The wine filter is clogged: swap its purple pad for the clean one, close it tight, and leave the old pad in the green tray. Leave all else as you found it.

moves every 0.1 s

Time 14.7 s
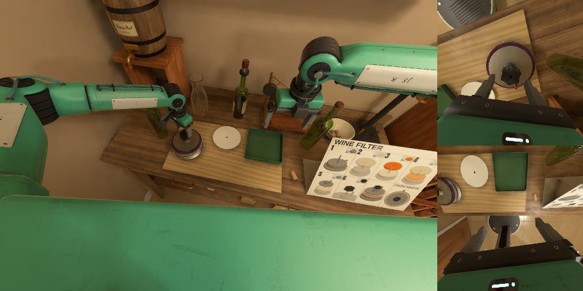C558 R553606333500600499600500495110e638543298 L459660368500600500425499567066e386571323 E503558

R499499500
hold
hold
hold
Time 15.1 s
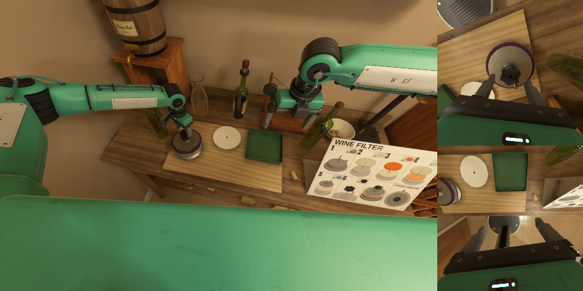C558 R553606333500600499600500495110e639542298 L459660368500600500425499567066e386571323 E503558

R500498497
L499499499
hold
hold
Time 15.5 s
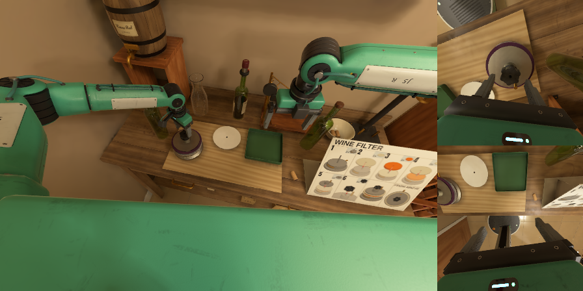C558 R553606333500600499600500495110e639542298 L459660368500600500425499567066e386571323 E503558

hold
L499508499
L498517498
L498520498
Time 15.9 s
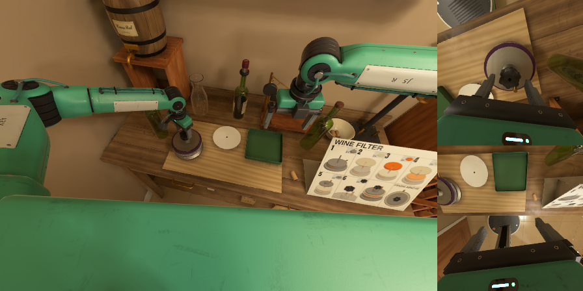C558 R553606333500600499600500495110e639542298 L458665368500600500425499567066e386573323 E503558

L499517498
L500510499
hold
hold
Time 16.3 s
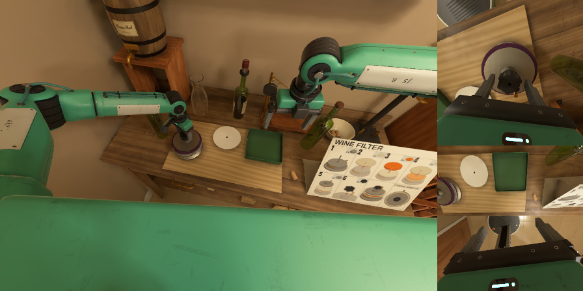C558 R553606333500600499600500495110e639542298 L458669368500600500425500567066e387575323 E503558

L500499498500500500460
L500499499500500500460
L500499499500500500460
L499499499500500500490
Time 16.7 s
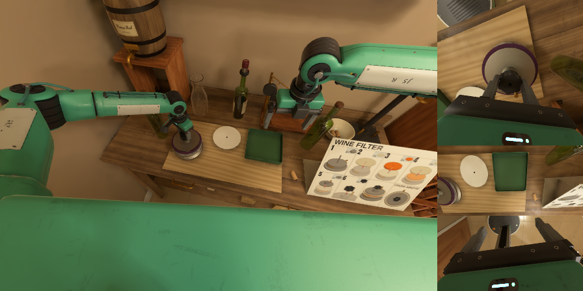C558 R553606333500600499600500495110e639542298 L458669368500600500425500567047e387575323 E503558

L499499499500496500490
L499499499500477500490
L499499499500457500500e501505499
L499499499500446500500
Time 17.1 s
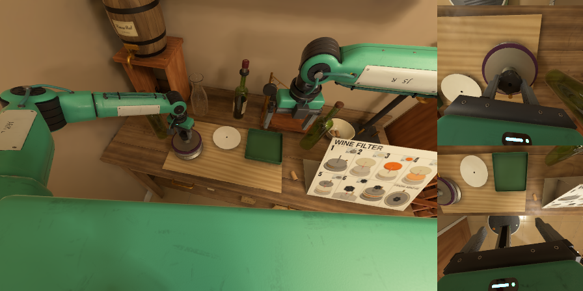C558 R553606333500600499600500495110e639542298 L458669368500600500405500532047e387577322 E503558

L499499499500443499500
L499499500500443499500e500507498
L498499500500443499500
L498499500500443499500
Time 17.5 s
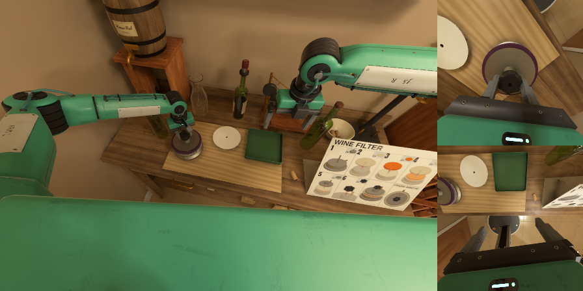C558 R553606333500600499600500495110e638542298 L459669368499600500412499452047e386579321 E503558

L498499499501443499500e499507497
L498499499501443499500
L497499499501443499500
L497499499501443500500
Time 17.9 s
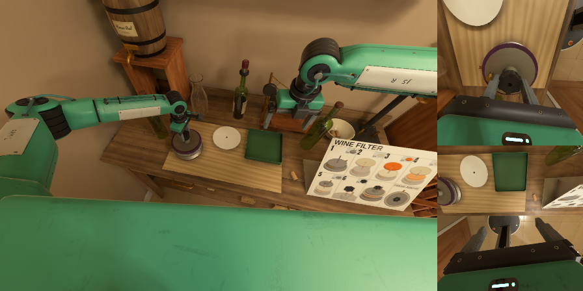C558 R553606333500600499600500495110e638542297 L459669368500600500475500403047e386583319 E503558

L497499499501443500500e499507497
L497499499501443500500
L497499498501443500500
L497499498501443500500e500509496
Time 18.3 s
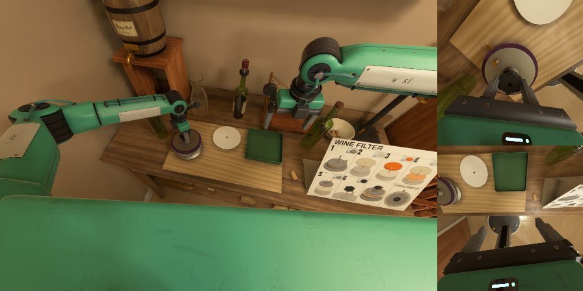C558 R553606333500600499600500495110e638542297 L459668368500600500554500416047e385586318 E503558

L497500498501443500500
L497500497501443500500
L497500497501443500500e500509496
L497500497500443500500
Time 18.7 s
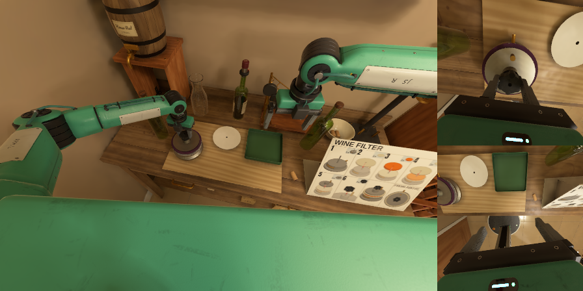C558 R553606333500600499600500495110e638542297 L459669368500600500598500482047e385590316 E503558

L497500497500443500500
L497500497500444500500e501510496
L498500497500444500500
L498500497500443500500
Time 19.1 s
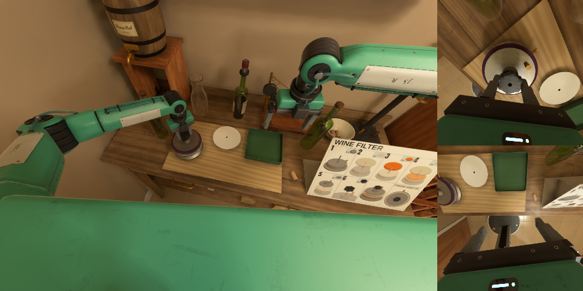C558 R553606333500600499600500495110e638542297 L459668368500600500580500559047e385594314 E503558

L498500497500443500500e503511496
L498500497500443500500
L498500497500447500500
L498500497500466500500
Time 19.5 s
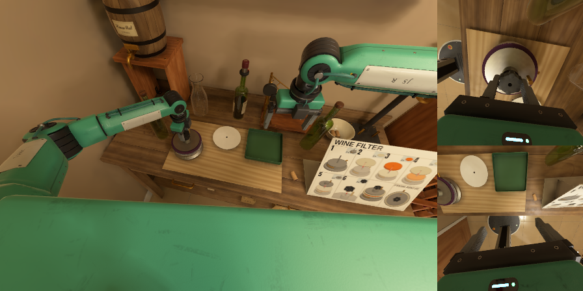C558 R553606333500600499600500495110e638542298 L458668368500600501517499599047e386598312 E503558

L498500497500487500500
hold
hold
L498500497500500500519
hold
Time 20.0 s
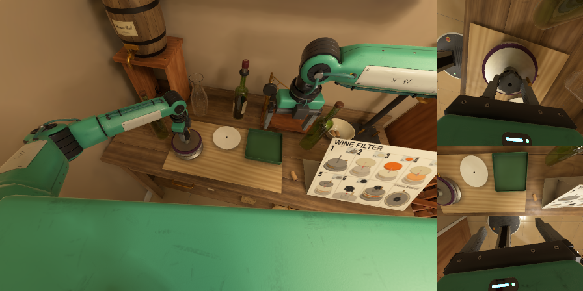C558 R553606333500600499600500495110e638542298 L458668368500600501511499599049e386599311 E503558

hold
L500499499500501500500
L500499499500504500500
L501499500500523500500e502493506
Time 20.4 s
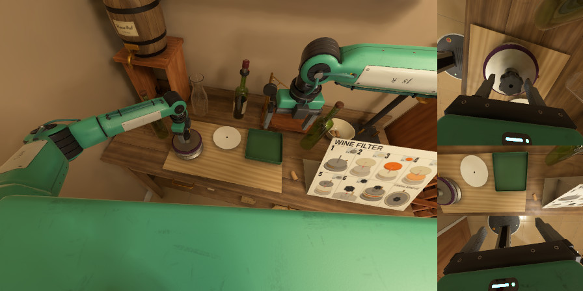C558 R553606333500600499600500495110e639542298 L458669368500600500513500599066e386599312 E503558

L500499499500545500500
L500499499500556500500
L500499499500558500500
L500499499500558500500e502488508
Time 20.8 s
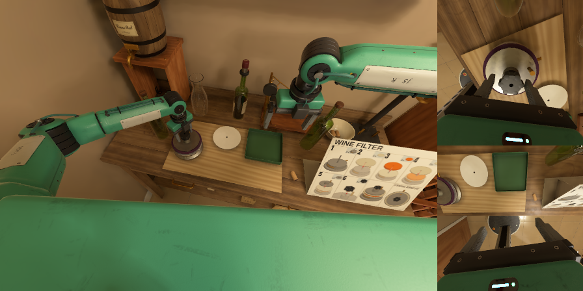C558 R553606333500600499600500495110e639542298 L458669368500600500575500566066e385595314 E503558

L500499499500558500500
L500499499500557500500
L500499499500557500500e502490506
L500498500500558500500
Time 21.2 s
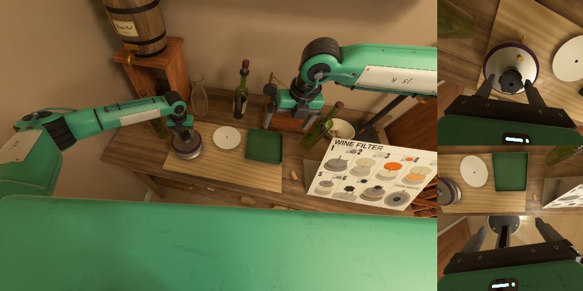C558 R553606333500600499600500495110e639542298 L458669368500600500599500489066e385591316 E503558

L500498499500558500500
L501499498500558500500e503491506
L500499499501558500500
L500499499500558500500
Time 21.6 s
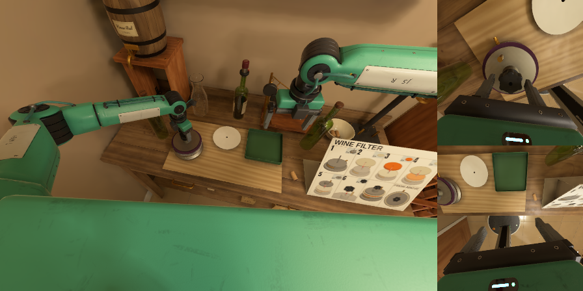C558 R553606333500600499600500495110e639542298 L458669368500600500558500418066e385587318 E503558

L500499499500558500500
L500499500500558500500e504490507
L500499499500558501500
L500498500501557500500
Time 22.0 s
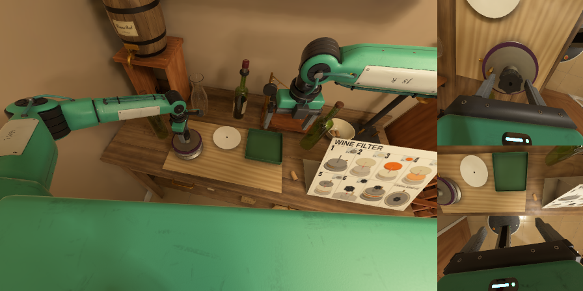C558 R553606333500600499600500495110e639542298 L459669368500600500478500402066e386582320 E503558

L500499499501557500500
L499499499500558500500e504493505
L500499499500555500500
L500499499500535500500
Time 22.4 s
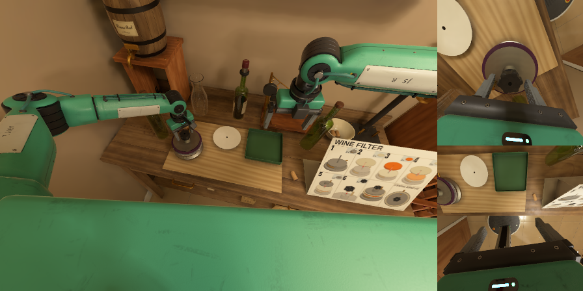C558 R553606333500600499600500495110e639542298 L459668369500600500414500449066e386580321 E503558

hold
hold
L499499499500500500460
L499499499500500500460
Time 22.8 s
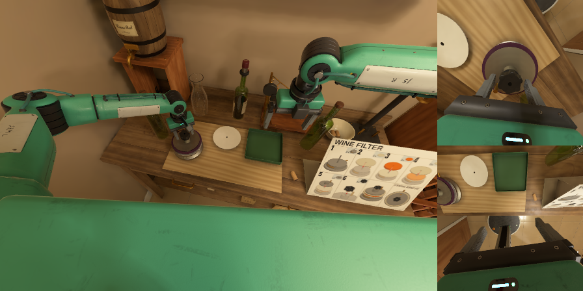C558 R553606333500600499600500495110e639542298 L459669368500600500408500460054e386579321 E503558

L499499499500500500460
L499499499500500500490
L499499499500496500490
L499499499500476500490
